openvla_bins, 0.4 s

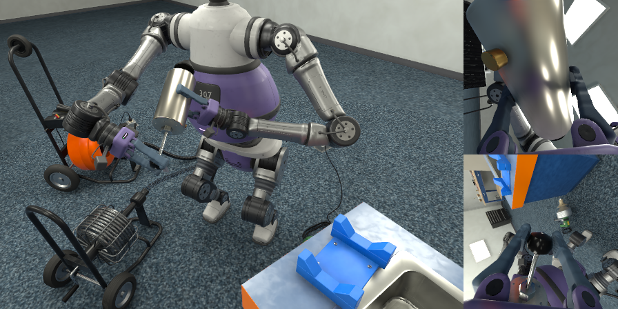R -188 28 737, 81 54 24, -47 36 80, 36. L -164 -160 834, -87 -32 -36, 47 -36 -81, 91. Camera 575, -5 -80 -59

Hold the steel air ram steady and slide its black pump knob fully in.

131 106 140 128 128 128 0 128 130 127 128 128 128 208
